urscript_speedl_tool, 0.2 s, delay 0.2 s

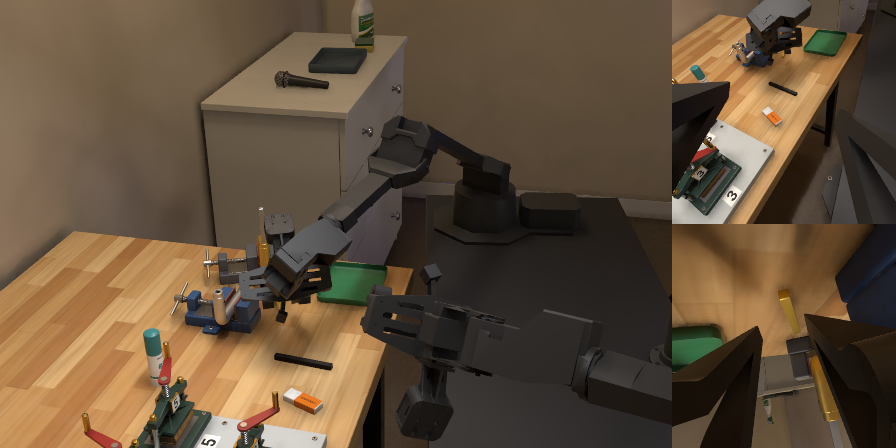R -112 746 1197, -12 73 67, -98 1 -19, 28. L 60 515 790, -33 38 86, 91 38 17, 66. Camera 792, -1 45 89, 100 3 0

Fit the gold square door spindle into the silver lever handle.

speedl(in_tool([-0.034, 0.004, 0.103, 0.00, 0.00, 0.02]), a=5) # right
rq_move(147) # right
speedl(in_tool([0.000, 0.000, 0.000, 0.00, 0.00, 0.00]), a=5) # left
rq_move(0) # left
